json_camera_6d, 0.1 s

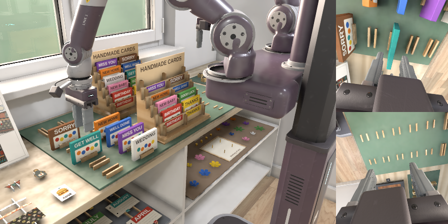R 173 -293 1292, -1 91 42, -76 -28 58, 70. L -256 40 883, -3 92 39, 76 27 -59, 36. Base. Camera 1289, 1 -91 -42
{"right": {"position": [0.173, -0.293, 1.292], "rotation": [-0.645, 0.309, -0.699, -0.764, -0.278, 0.583], "gripper": 0.070}, "left": {"position": [-0.256, 0.040, 0.883], "rotation": [0.646, -0.277, 0.712, 0.763, 0.274, -0.585], "gripper": 0.036}, "base": [0.000, 0.000, 0.000]}

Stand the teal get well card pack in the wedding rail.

{"right": {"position": [0.173, -0.293, 1.292], "rotation": [-0.645, 0.309, -0.699, -0.764, -0.278, 0.583], "gripper": 0.070}, "left": {"position": [-0.256, 0.061, 0.892], "rotation": [0.646, -0.277, 0.712, 0.763, 0.273, -0.586], "gripper": 0.036}, "base": [0.000, 0.000, 0.000]}
